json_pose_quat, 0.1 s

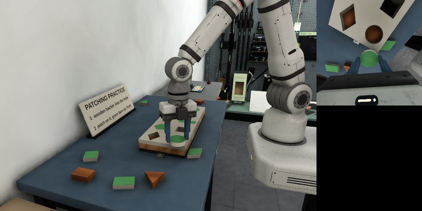R 422 217 91, 0 1 -100, -85 -53 0, 54. Base. Camera 294 863 420, 27 -91 -32, -96 -28 -1
{"arm": {"position": [0.422, 0.217, 0.091], "rotation": [0.004, -0.874, 0.486, 0.001], "gripper": 0.054}, "base": [0.000, 0.000, 0.000]}

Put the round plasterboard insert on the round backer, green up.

{"arm": {"position": [0.435, 0.170, 0.088], "rotation": [0.001, -0.874, 0.486, -0.001], "gripper": 0.050}}
